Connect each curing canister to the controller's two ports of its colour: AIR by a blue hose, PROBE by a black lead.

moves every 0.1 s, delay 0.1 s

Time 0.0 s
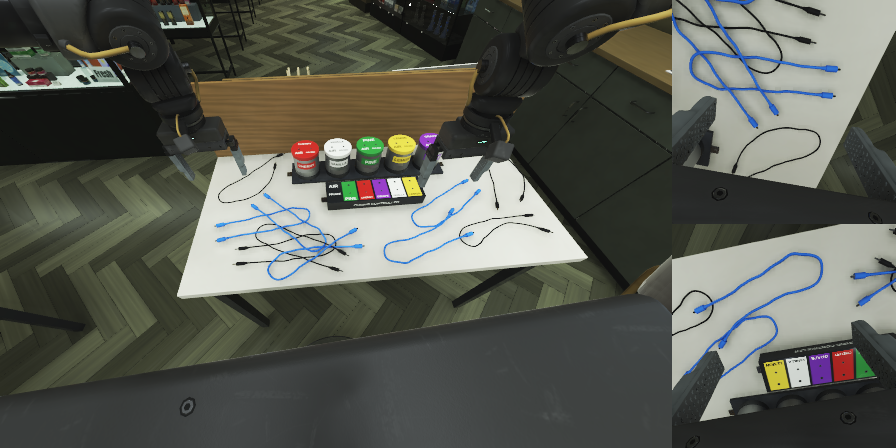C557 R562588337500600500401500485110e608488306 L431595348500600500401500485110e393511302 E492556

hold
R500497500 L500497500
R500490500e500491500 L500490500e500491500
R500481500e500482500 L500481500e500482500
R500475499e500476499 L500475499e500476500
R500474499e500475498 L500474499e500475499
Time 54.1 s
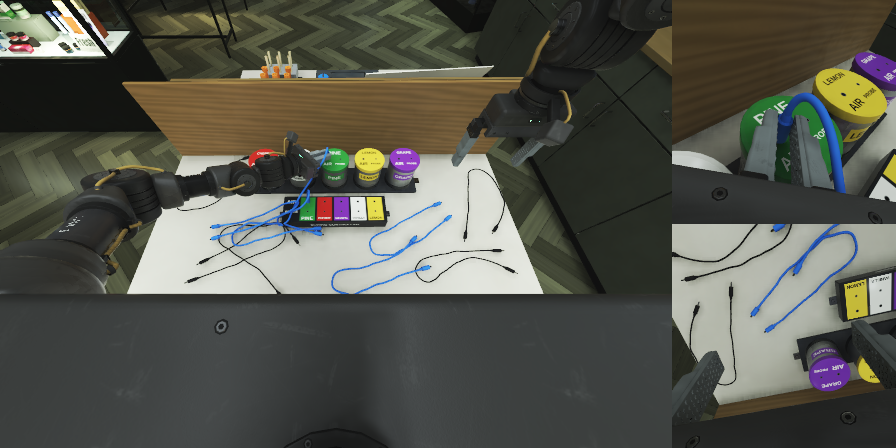C563 R577586330500600500400500499110e618487292 L494640387571532562566501425012e397592311 E500563

L495506497
L495507498
L495507499
L494507499
L494507500
L495507501
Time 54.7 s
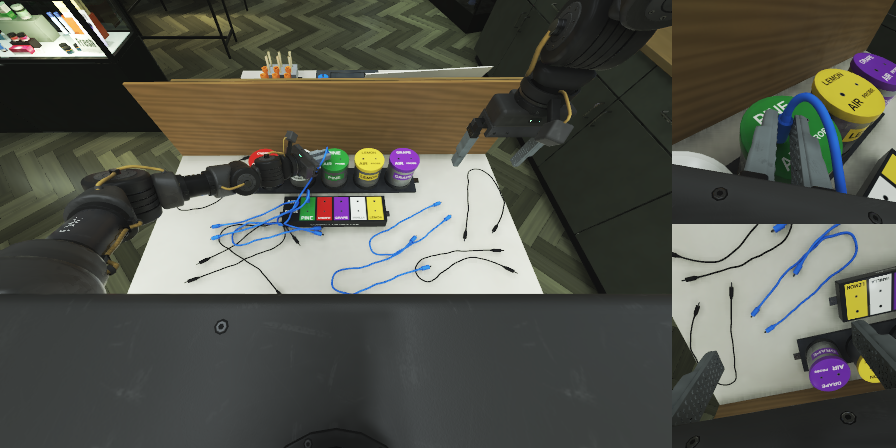C563 R576586330500600500400500499110e618487292 L494640388572532561565500424012e396592311 E500563

L495507502
L495507503
hold
L497507504
hold
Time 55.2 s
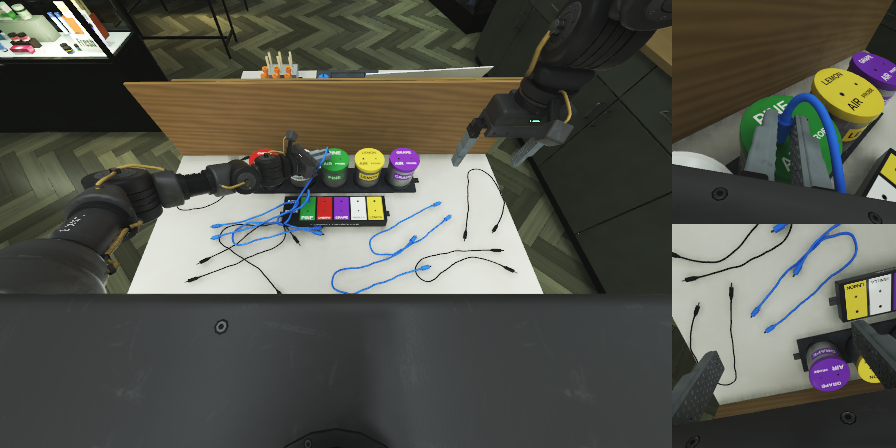C563 R576586330500600500400500499110e618487293 L494640388572533561564499424012e397592312 E500563

L498507505
L499506505
L500506505
L500506504
L501506502500500501500
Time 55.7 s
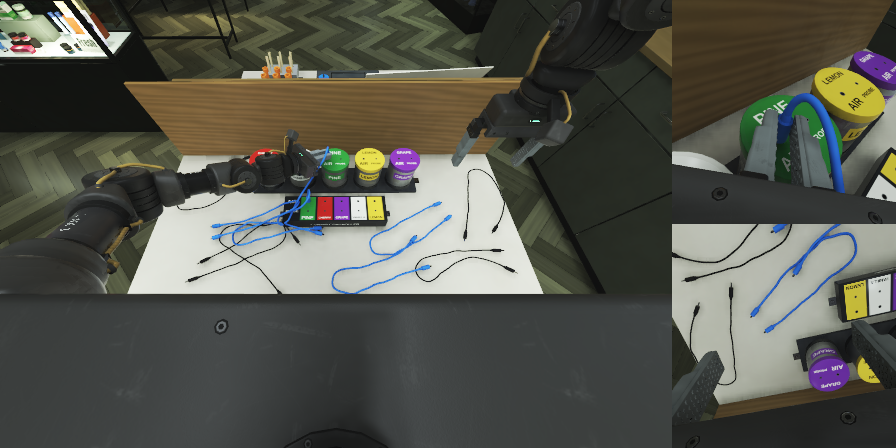C563 R577586330500600500400500499110e618487293 L495640389572534561565499424012e398592313 E500563

L500506500500501501500
L500505499500502501500
L500505498
L500505497499501501500
hold
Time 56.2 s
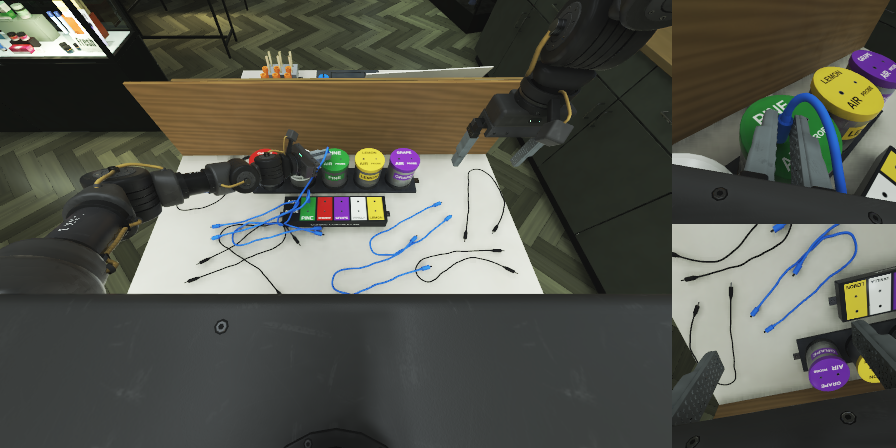C563 R577586330500600500400500499110e618487292 L494640388573533560563500423012e397591312 E500563

L499506496
L499506497499500501500
L500506497
L501506496
L500506495
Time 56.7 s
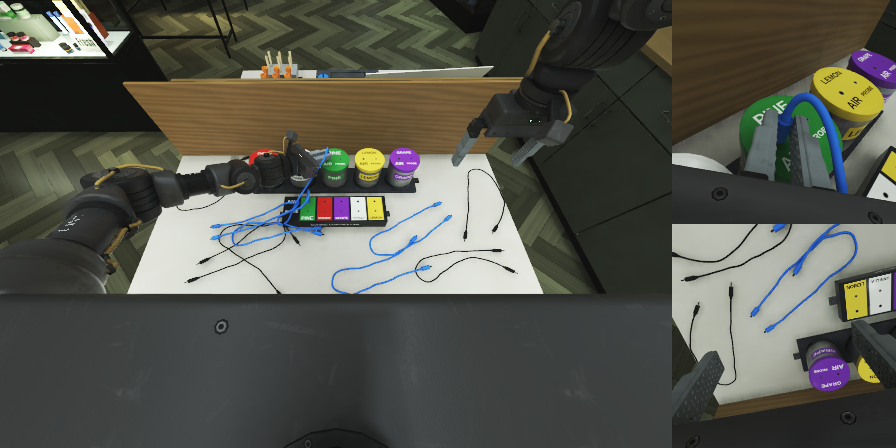C563 R577586330500600500400500499110e618487292 L494640388573533560564501423012e397592312 E500563

hold
L500506494
L500506492
L499506492
L499506491
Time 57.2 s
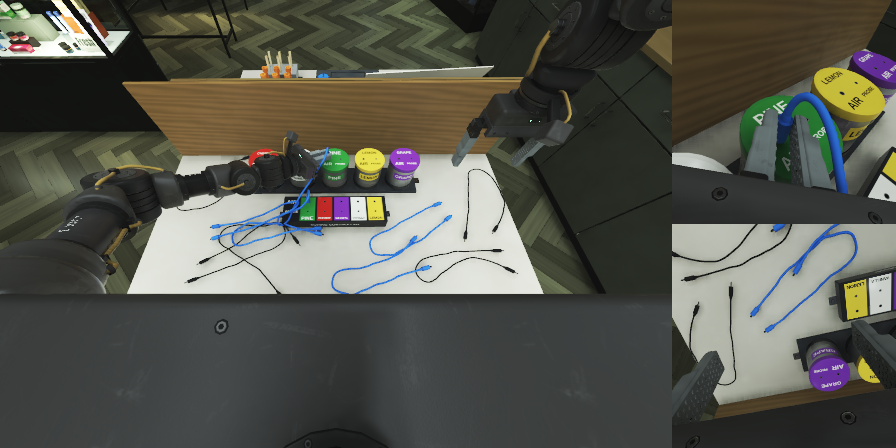C563 R577586330500600500400500499110e618487292 L494640387572532561564501423012e397592311 E500563

hold
L499507494498500501500
L499507496500500501500
L499508497501500501500
L499509498501499501500
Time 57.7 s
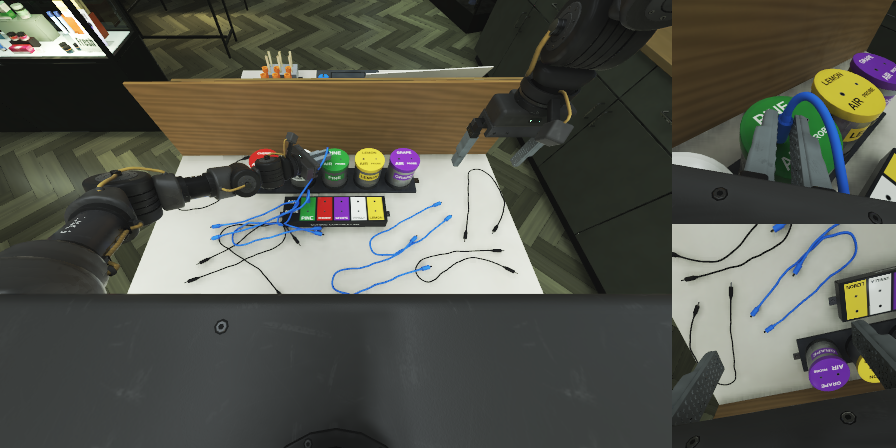C563 R577586330500600500400500499110e618487293 L494640388572530563565503424012e397594311 E500563

L499509498500499500500
L499510499
L499510499499500501500
L500510500500500501500
L500509500
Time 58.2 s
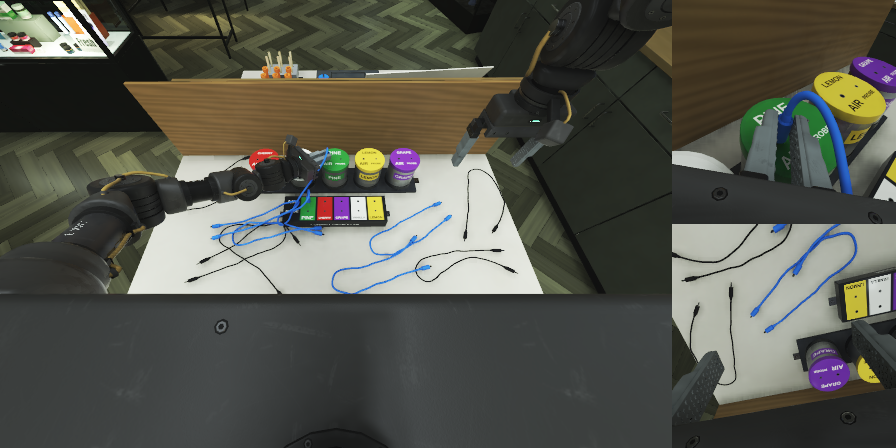C563 R577586330500600500400500499110e618487293 L494640388572527564566504425012e398595310 E500563

L500509500499500501500
L500510500499500500500
L500509500
L500508500
L500507500
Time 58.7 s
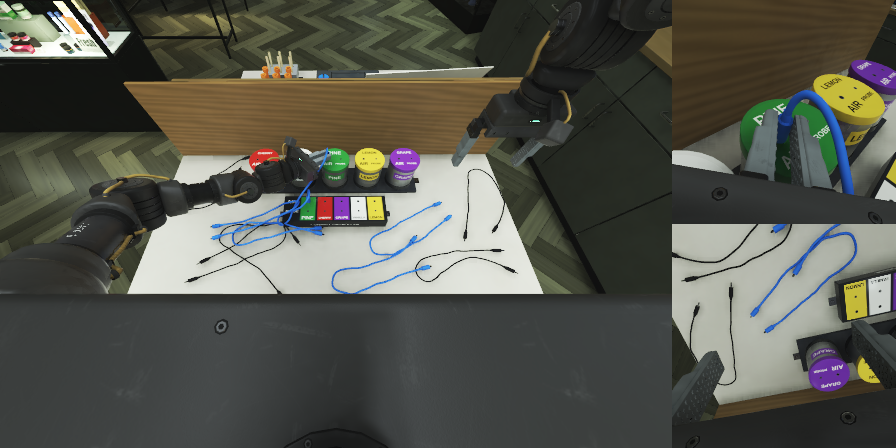C563 R577586330500600500400500499110e618487293 L494640388573525564566503425012e398596310 E500563

hold
L500506500
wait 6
L500505501
L501506500
hold
L501506499
L500506498
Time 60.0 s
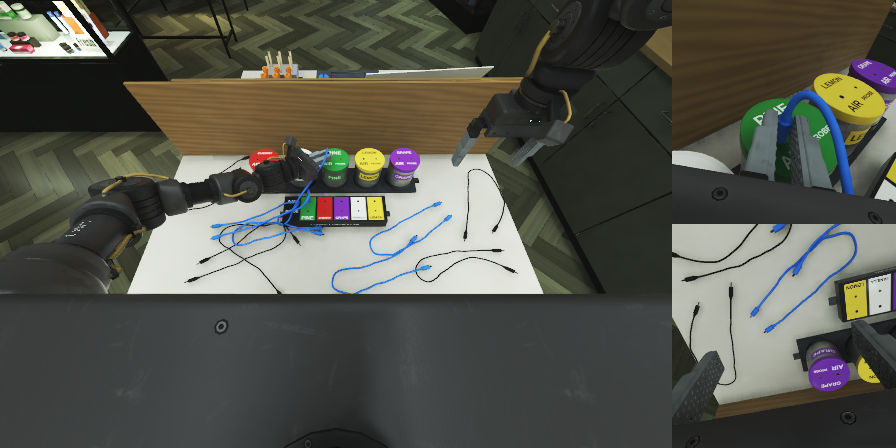C563 R577586330500600500400500499110e618487293 L494640387572525564566503425012e398596310 E500563

hold
L500506499
L499506499
L498506498
L498506499
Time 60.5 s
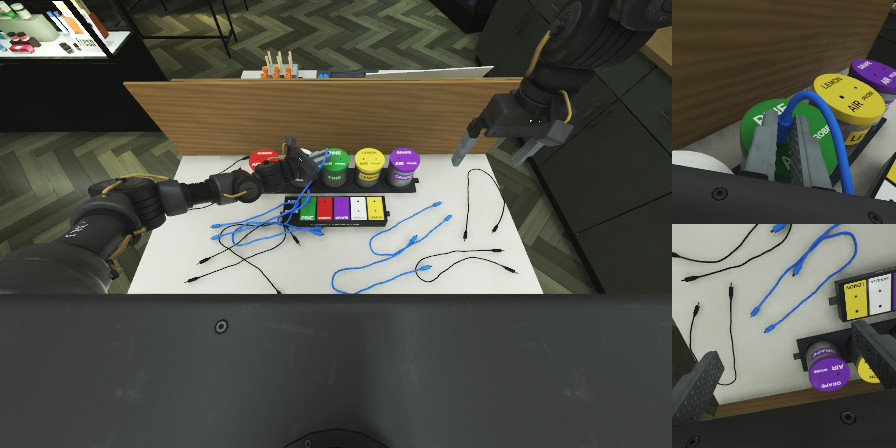C563 R577586330500600500400500499110e618487292 L494640387572525564566503425012e397596309 E500563

L498506500
L498506501
hold
hold
L499506502
L500506502
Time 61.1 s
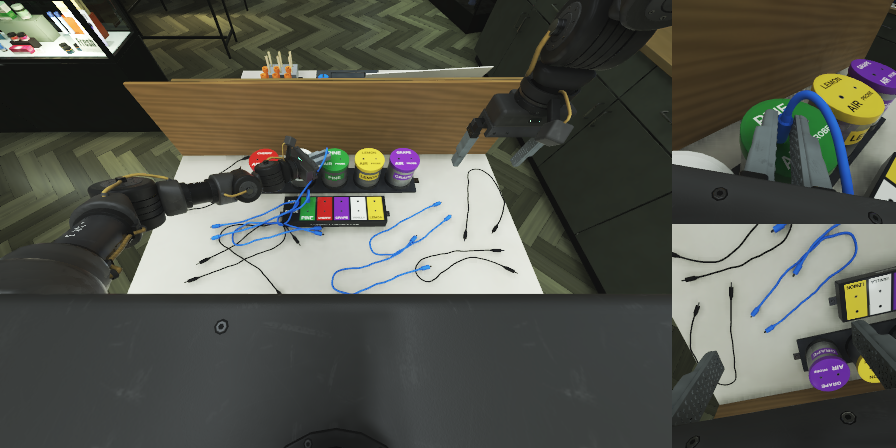C563 R577586330500600500400500499110e618487293 L494640388573525564565503424012e397596309 E500563

hold
L500506502
L501506502
L502506501
hold
L502505500
L503505499
hold
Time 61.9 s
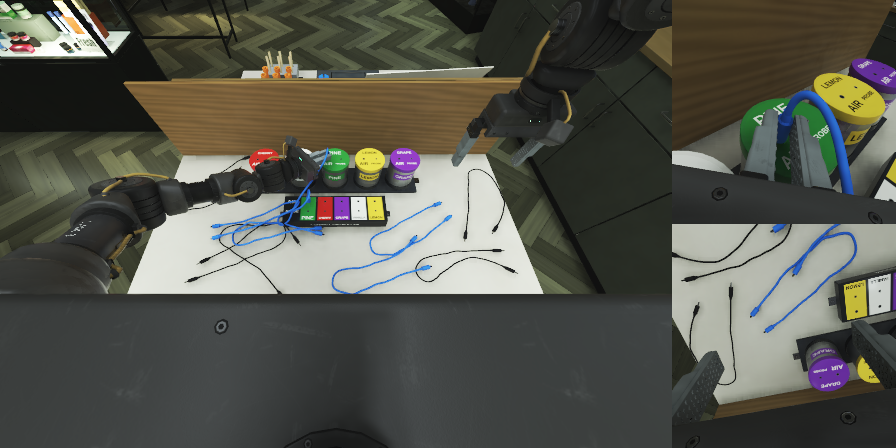C563 R577586330500600500400500499110e618487293 L495640387572526564566503425012e398596310 E500563

L502506498
L502506497
hold
L501506496
L500506496
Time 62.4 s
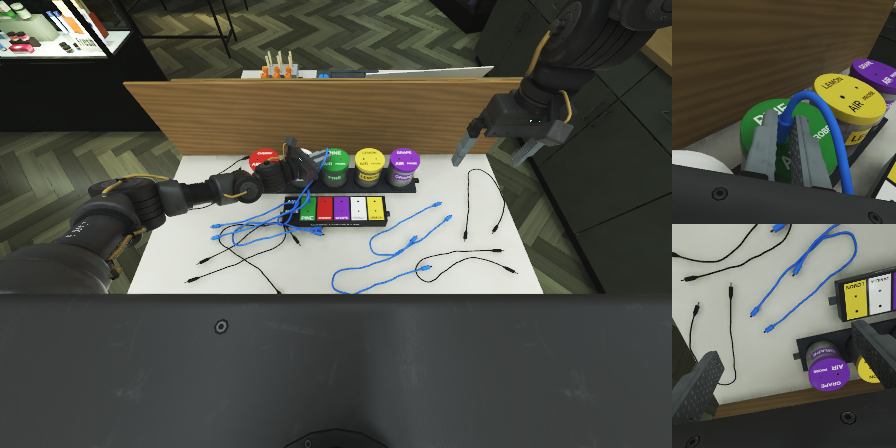C563 R577586330500600500400500499110e618487292 L494640387572525565566504425012e398596309 E500563

hold
L499506496
L498506496
L497506496
hold
L496506497
L495507498
L495507499
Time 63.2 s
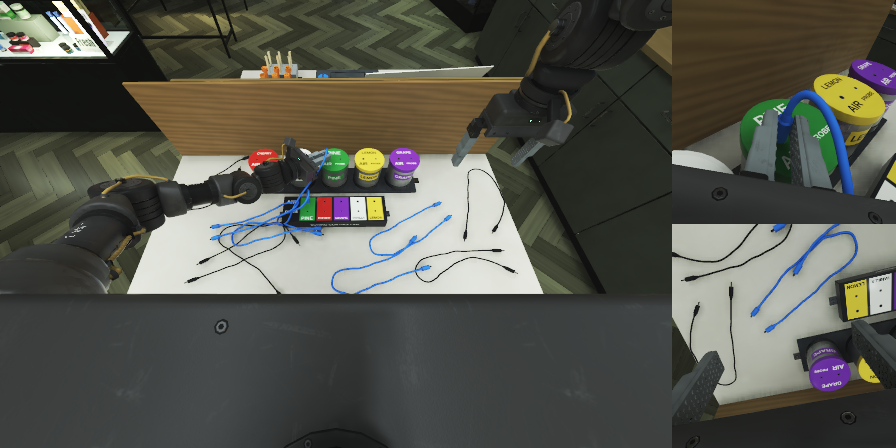C563 R576586330500600500400500499110e618487292 L494640387573525564566503425012e397596309 E500563

hold
L495507500
L495507501
L495507502
L495506503
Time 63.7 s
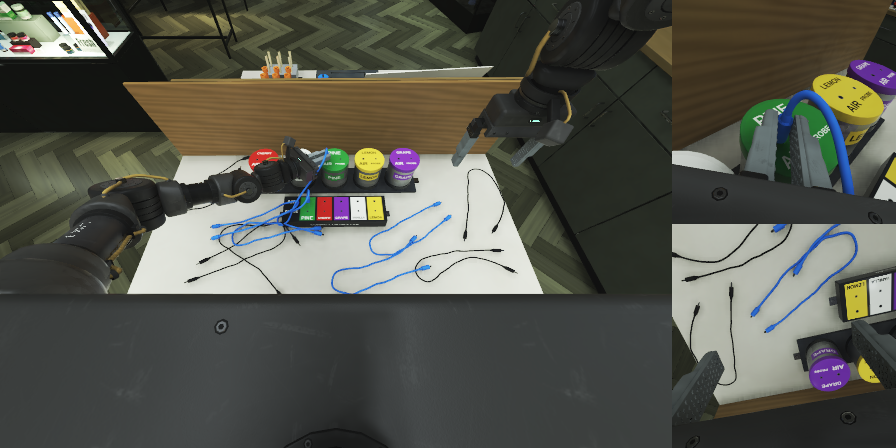C563 R576586330500600500400500499110e618487293 L494640388573525563565503424012e397596309 E500563

L496506503
L497506504
hold
L498506505
L499506505500498502500
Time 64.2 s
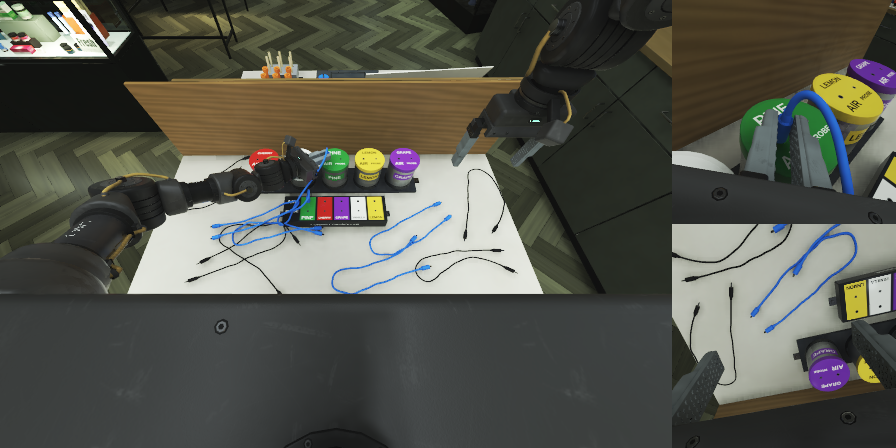C563 R577586330500600500400500499110e618487293 L494640388573525563565502424012e397596310 E500563

L500506505
L501506505
L501505504
L501505502500501501500
L501505500500502501500
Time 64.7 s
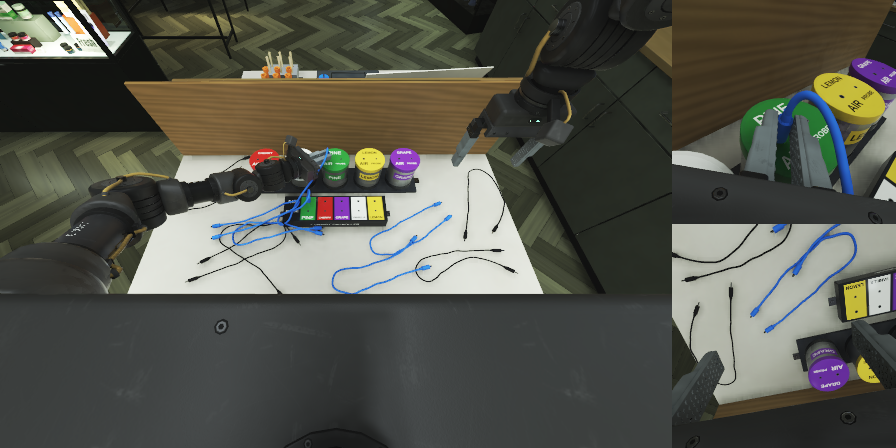C563 R577586330500600500400500499110e618487293 L494640388573526563565503424012e398596310 E500563

L501505499500502501500
L500505498
L500506497
hold
L499506497
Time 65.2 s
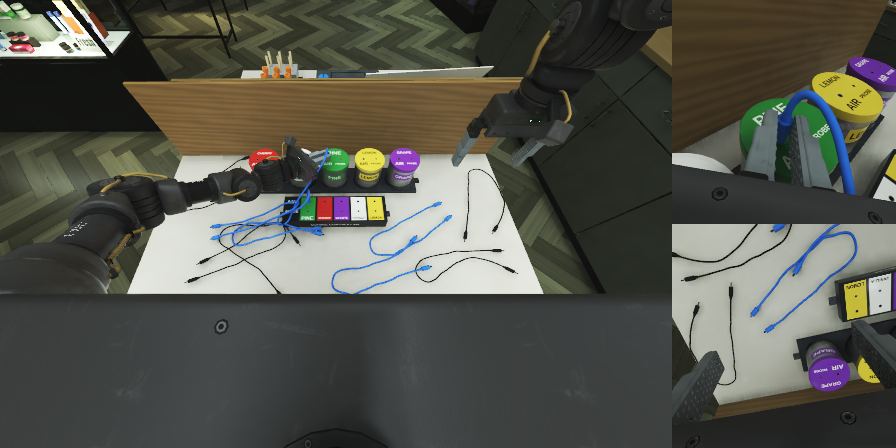C563 R577586330500600500400500499110e618487292 L494640387574525563564504423012e397596309 E500563

L500506497
L501506496
L500506496
L500507495
L500507494
L500507493
L500507492
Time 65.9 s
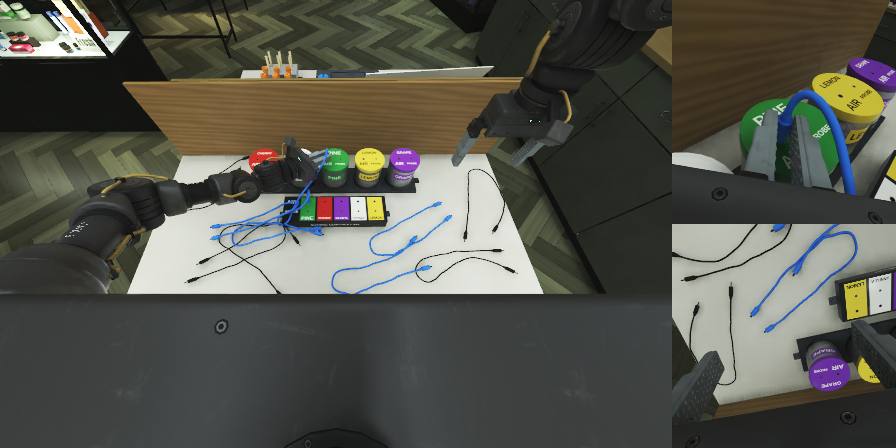C563 R577586330500600500400500499110e618487292 L494640387573524563564505424012e397596309 E500563

L499507492
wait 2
L499501495499500501500
L499502492498501501500
L499501492497501501500
L499499492
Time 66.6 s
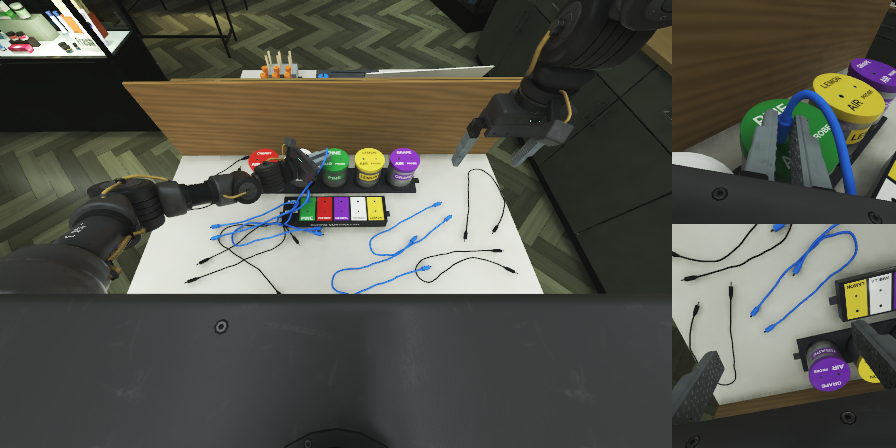C563 R577586330500600500400500499110e618486291 L494640386573525564565505424012e396596308 E500563

hold
hold
L500499492496501502500
L500499493493501503500
L500499494491501503500
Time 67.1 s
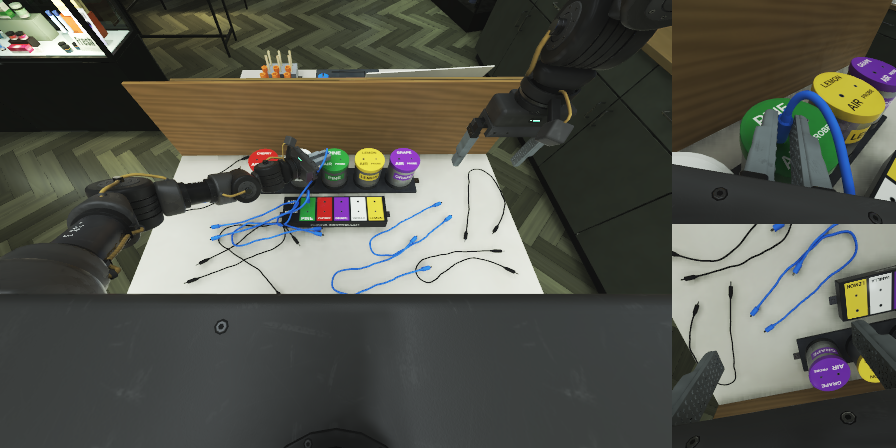C563 R577586330500600500400500499110e618486291 L494640386572528563565504424012e396594309 E500563

L500500494491500503500
L500501493
L500502492
L499504492
L499506492
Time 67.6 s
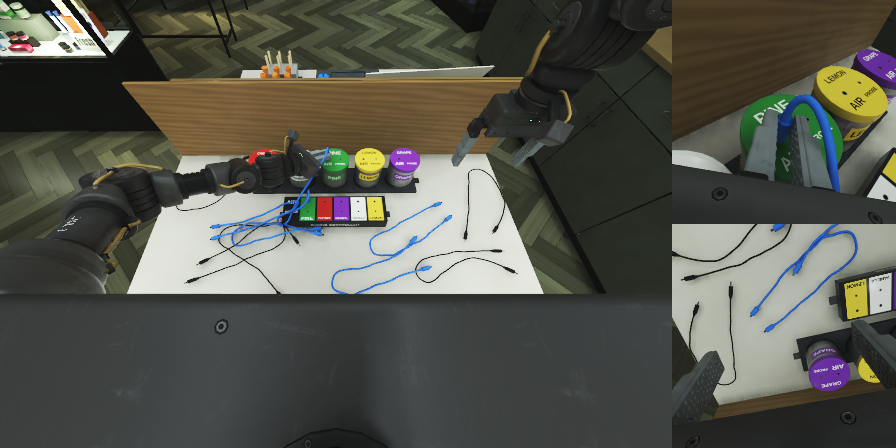C563 R577586330500600500400500499110e618486292 L494640387570535562566500425012e397592311 E500563

L499509492
L499510492
L499511492
hold
hold
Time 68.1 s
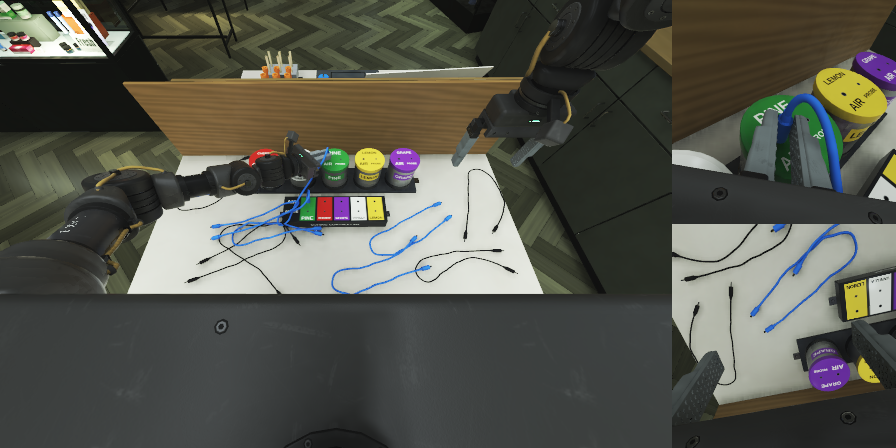C563 R577586330500600500400500499110e618487292 L494640388571533562566500425012e397593311 E500563

L500513492
L500515492
L500516492
L500517492
L500518492
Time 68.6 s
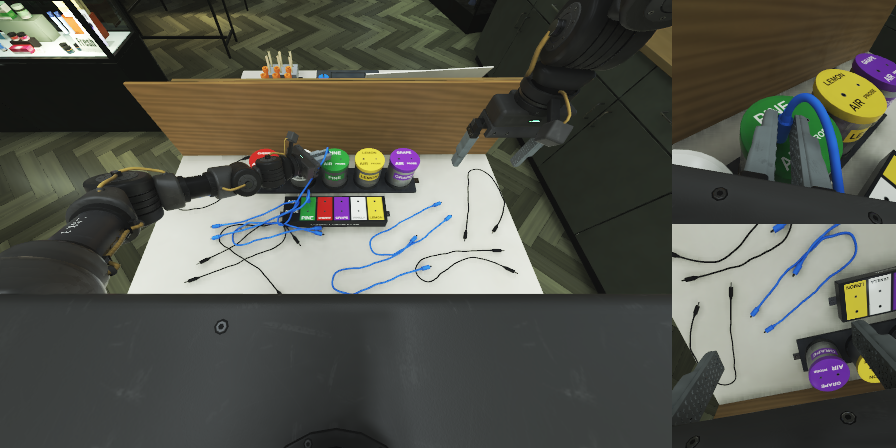C563 R577586330500600500400500499110e618487293 L494640388571532563566500425012e397593311 E500563

hold
hold
L500517493
L500515492
L500513493
L500511495
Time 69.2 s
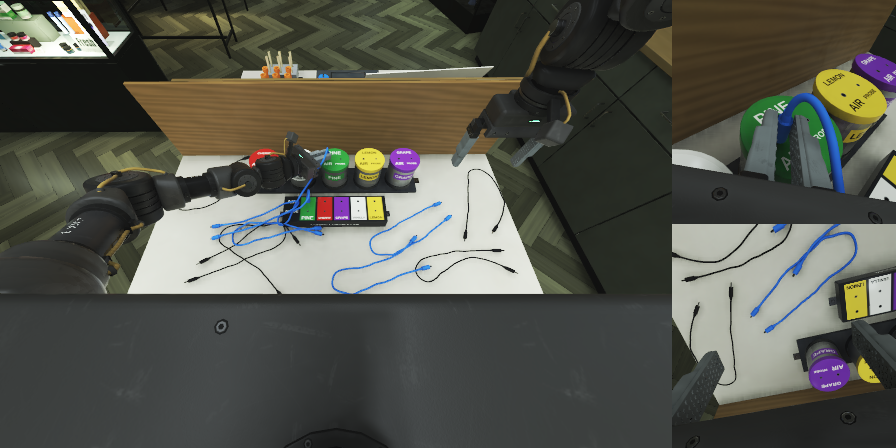C563 R577586330500600500400500499110e618487292 L494640388571532563566500425012e397593311 E500563

L499510495
L499509496
L499508495
hold
L499507494497501502500
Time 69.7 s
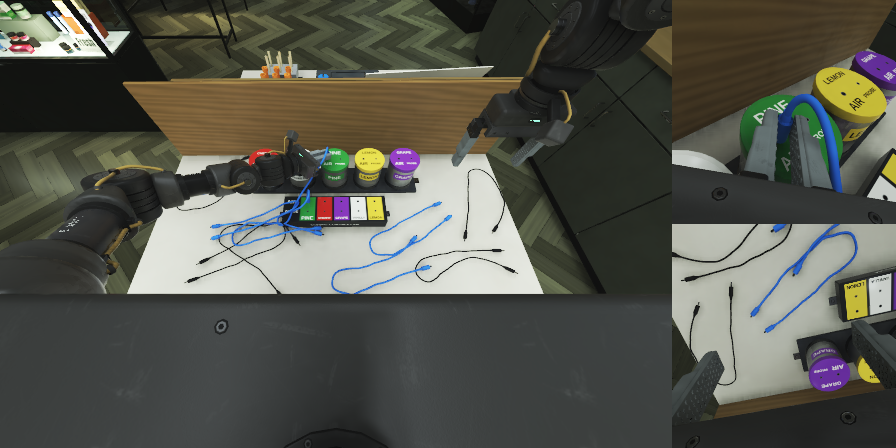C563 R577586330500600500400500499110e618487292 L494640388571534562566500425012e397592311 E500563

L498507495
L499507495
L500507494
L499507493
L499507492
hold
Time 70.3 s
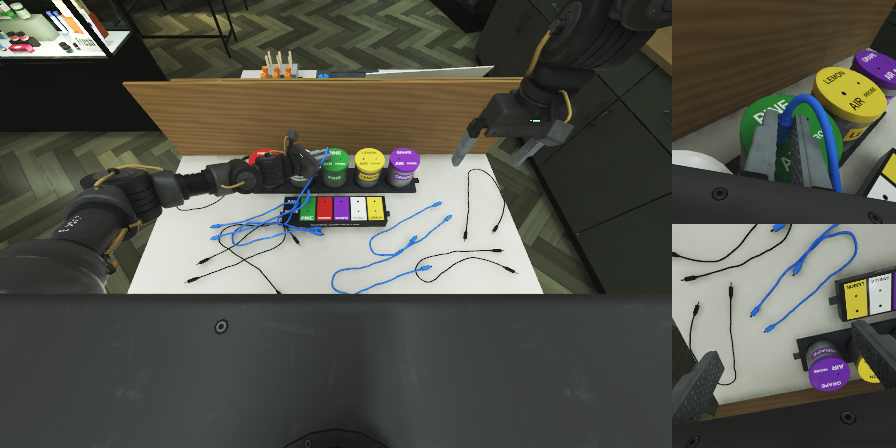C563 R577586330500600500400500499110e618486292 L494640387571534562566500425012e397592311 E500563

L498507491
L497507491
L497507492
L498507494
L498507496
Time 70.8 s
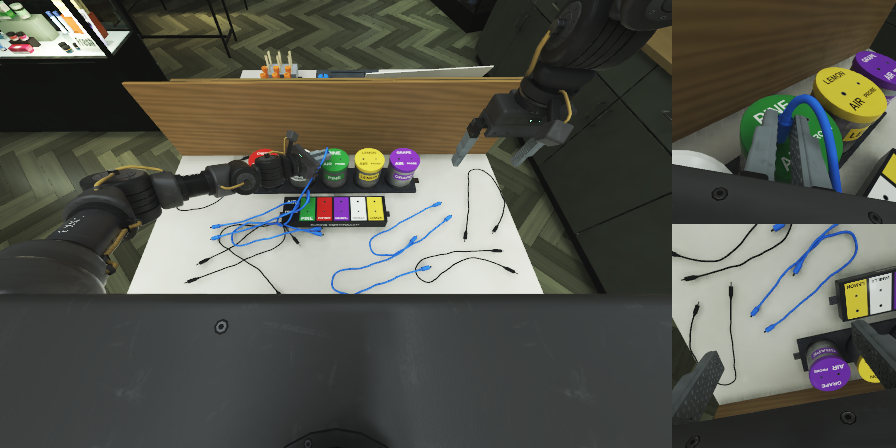C563 R576586330500600500400500499110e618487292 L494640387571534562566500425012e396592311 E500563

L499507498
L499507499497502502500
L500508499
L500507500498502502500
L500507500498502501500
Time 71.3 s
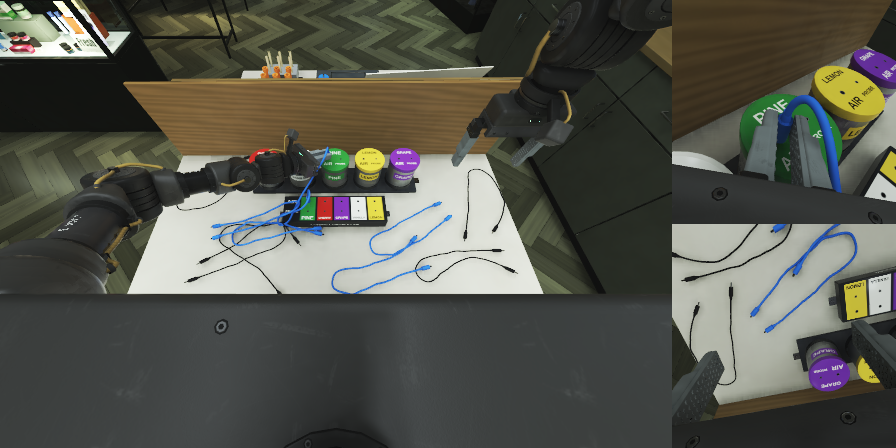C563 R577586330500600500400500499110e618487293 L495640388572535560564499423012e397591312 E500563

L500507499498503501500
hold
L500506500499502502500
hold
hold
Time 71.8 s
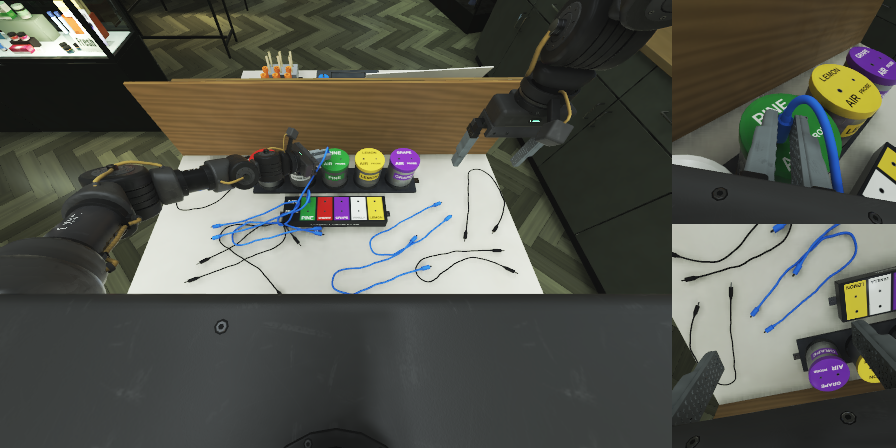C563 R577586330500600500400500499110e618487293 L495640388574536557561499421012e397590313 E500563

L500506501
L501507502
L502506502
hold
L503506503
L504506503
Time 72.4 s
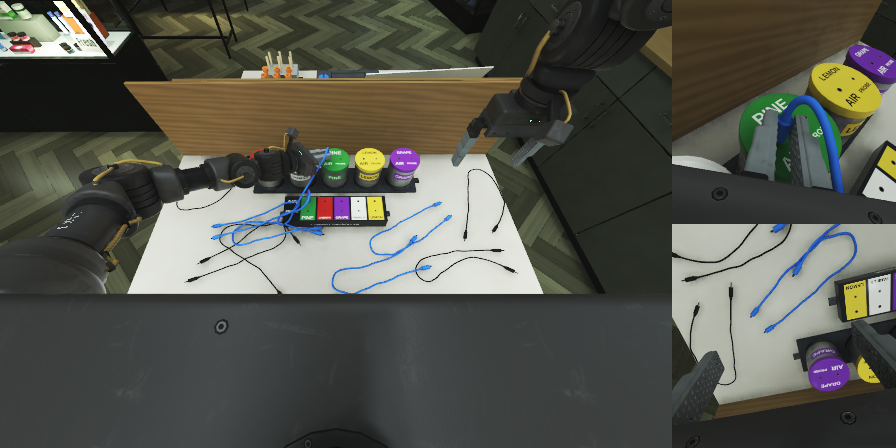C563 R577586330500600500400500499110e618487293 L495640388574536556561499421012e398590313 E500563

L505506502
L503507500497500501500
L502506498497502501500
L501504497498503501500
L500503496
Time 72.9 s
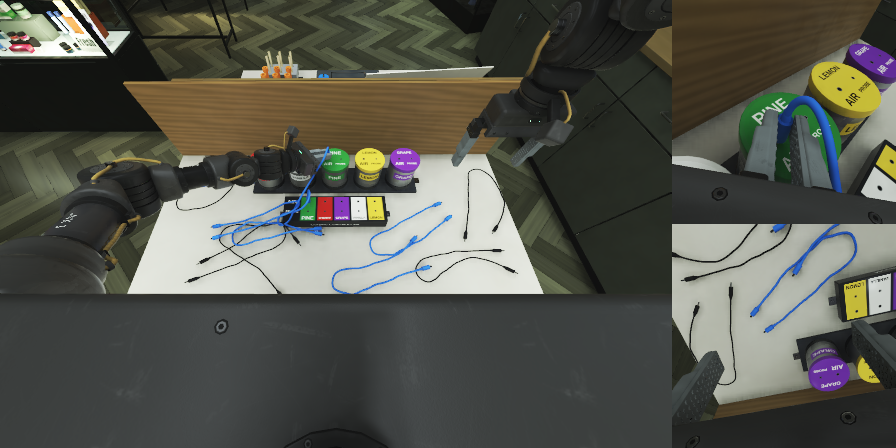C563 R577586330500600500400500499110e618487292 L495640388575538555560498420012e397589313 E500563

L500503496
L499504496
hold
L499505496
hold
L500506495
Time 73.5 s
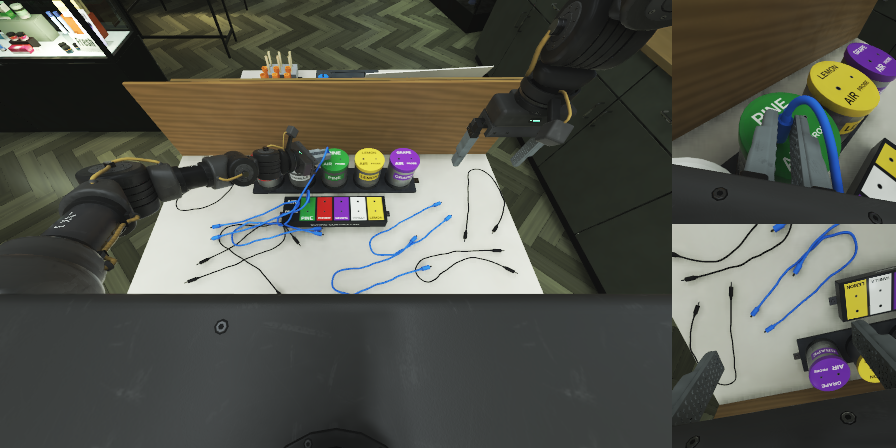C563 R577586330500600500400500499110e618487292 L494640388575537555559498420012e397589313 E500563

L500506494
hold
L499506493
L499506491
hold
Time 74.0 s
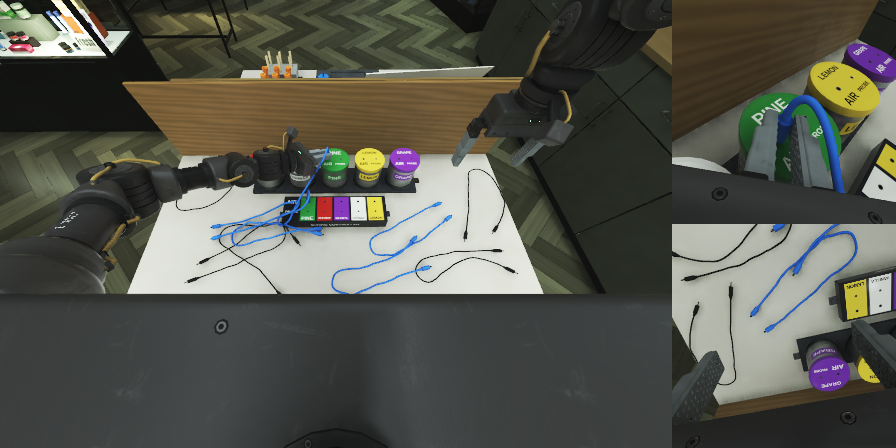C563 R577586330500600500400500499110e618487292 L494640387575536555560499420012e397590312 E500563

L498506491
L498507492496501502500
L498508494496501503500
L498509495495501503500
L498510496496501503500
L498509496496501503500
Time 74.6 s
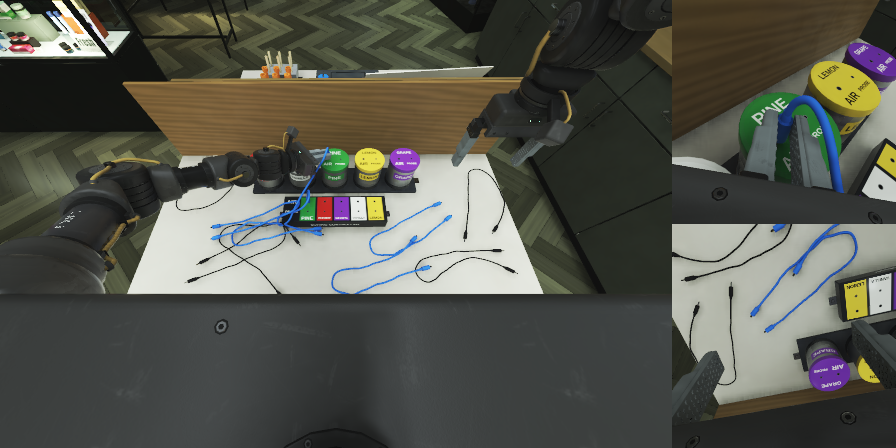C563 R577586330500600500400500499110e618487292 L494640388575538555560498420012e397589313 E500563

L499508497
L499507498
L499507499
hold
L499506498
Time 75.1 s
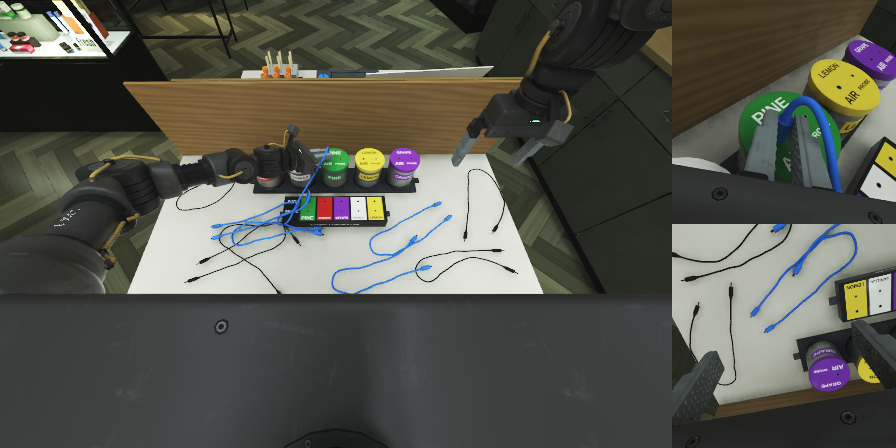C563 R577586330500600500400500499110e618487293 L495640388575539554559497420012e398588314 E500563

L497506498
hold
L496506499
hold
L494507499
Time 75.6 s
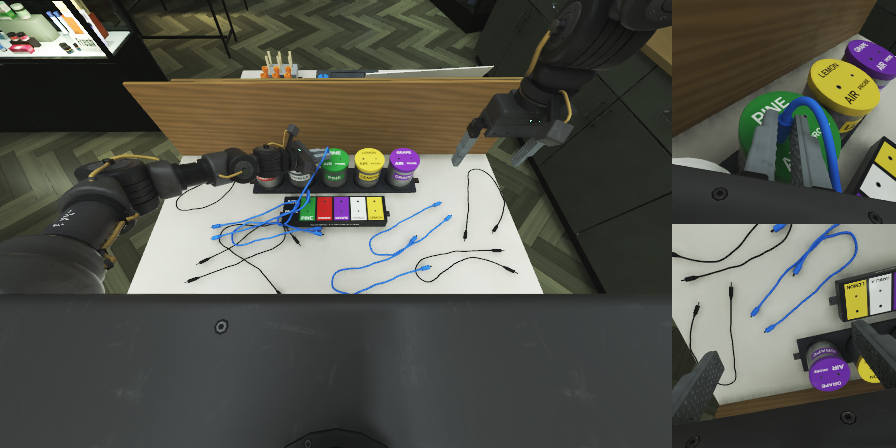C563 R576586330500600500400500499110e618487292 L494640388575539553559497419012e397588314 E500563

L494507500
L493507501
L493507502
L492507503
L491507504
